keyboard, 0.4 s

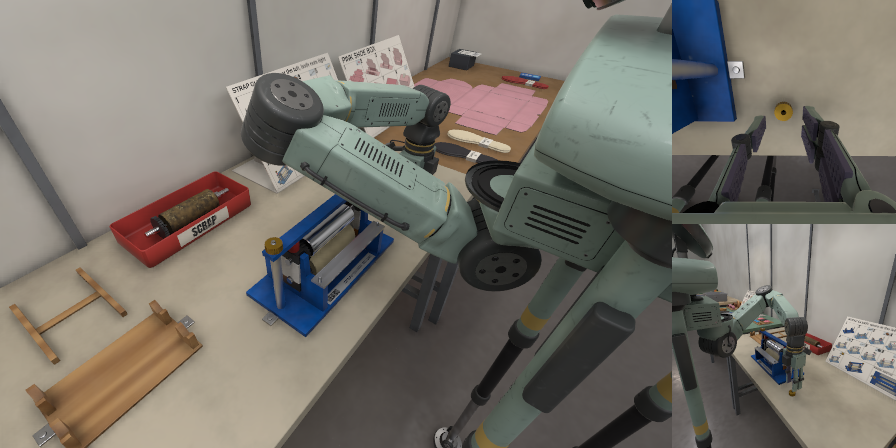R 192 521 699, 0 100 0, 60 1 80, 46. Base. Camera 1385, 2 65 76, 100 -3 0

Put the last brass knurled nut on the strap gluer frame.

> a1 f26
